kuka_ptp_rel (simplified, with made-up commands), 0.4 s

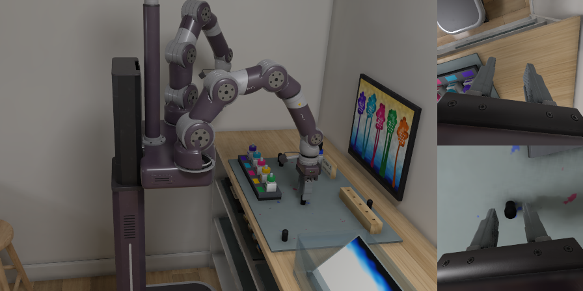R joints -7 29 37 82 0 31 7, 464 -137 53, 0 0 -100, 1 100 0, 41. L joints 45 -3 23 121 0 39 -72, 256 387 204, 0 0 -100, 45 89 0, 46. Torso joints 699. Base. Camera -152 -1610 898, 18 90 -40, 98 -18 4

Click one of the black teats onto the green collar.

R: PTP_REL {A1 0.02, A2 2.74, A3 0.73, A4 -1.39, A5 0.00, A6 -2.12, A7 -0.02}
L: PTP_REL {A1 0.09, A2 -0.07, A3 0.01, A4 0.07, A5 0.03, A6 -0.03, A7 -0.11}
